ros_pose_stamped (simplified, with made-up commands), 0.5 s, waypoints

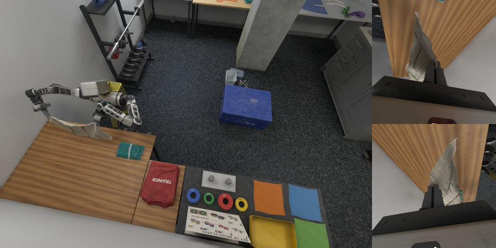R 346 -387 1174, 46 34 -82, -89 17 -42, 3. L 347 50 1174, 45 -34 -82, 89 17 42, 3. Base. Camera 859 855 2361, -48 -6 -87, -17 98 2
right_pose: {position: {x: 0.3461, y: -0.3867, z: 1.1739}, orientation: {x: -0.642, y: 0.707, z: -0.029, w: 0.296}}
right_gripper: {position: 0.0028}
left_pose: {position: {x: 0.3473, y: 0.0496, z: 1.1740}, orientation: {x: 0.642, y: 0.707, z: 0.029, w: 0.295}}
left_gripper: {position: 0.0029}
base: {forward: 0.0000, left: 0.0000, turn_left: 0.000}

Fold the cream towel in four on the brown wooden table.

right_pose: {position: {x: 0.3468, y: -0.3930, z: 1.1388}, orientation: {x: -0.664, y: 0.706, z: -0.040, w: 0.242}}
right_gripper: {position: 0.0000}
left_pose: {position: {x: 0.3464, y: 0.0549, z: 1.1384}, orientation: {x: 0.661, y: 0.708, z: 0.044, w: 0.243}}
left_gripper: {position: 0.0004}
base: {forward: -0.0001, left: 0.0000, turn_left: 0.000}
